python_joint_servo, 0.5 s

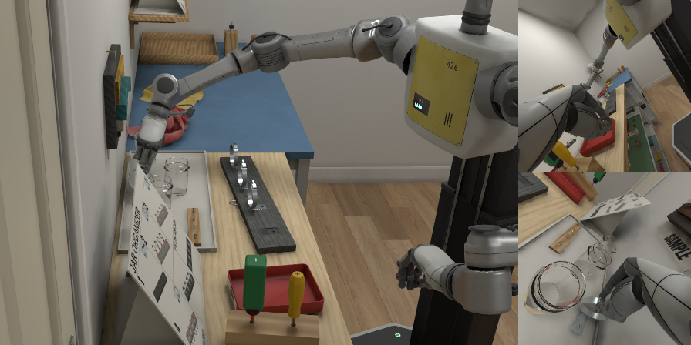R joints 48 62 -66 48 -47 46 85, 721 -471 94, 21 -12 -97, 51 86 0, 0, tips 17 38 134, 18 61 136, 7 47 75, -11 44 67. L joints 7 79 -14 104 143 -75 -87, 431 371 193, -3 -47 -88, 6 88 -47, 0, tips 19 -53 132, 24 -61 136, 6 -49 132, -11 -55 131. Torso joints 817. Camera 1207 1177 968, -41 -79 -46, -90 43 6
right.servo_j([0.843, 1.079, -1.155, 0.843, -0.824, 0.801, 1.491])
right.gripper.move(0.000)
right.move_thumb(0.017, 0.038, 0.134)
right.move_index(0.018, 0.061, 0.136)
right.move_middle(0.007, 0.047, 0.075)
right.move_ring(-0.011, 0.044, 0.067)
left.servo_j([0.130, 1.372, -0.237, 1.819, 2.494, -1.303, -1.516])
left.gripper.move(0.000)
left.move_thumb(0.019, -0.053, 0.132)
left.move_index(0.024, -0.061, 0.136)
left.move_middle(0.006, -0.049, 0.132)
left.move_ring(-0.011, -0.055, 0.131)
torso.move(0.817)

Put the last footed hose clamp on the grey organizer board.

right.servo_j([0.854, 1.100, -1.159, 0.867, -0.831, 0.805, 1.514])
right.move_thumb(0.019, 0.067, 0.121)
right.move_index(0.023, 0.033, 0.122)
right.move_middle(0.007, 0.048, 0.070)
right.move_ring(-0.011, 0.045, 0.061)
left.move_thumb(0.021, -0.074, 0.121)
left.move_index(0.021, -0.042, 0.128)
left.move_middle(0.006, -0.047, 0.131)
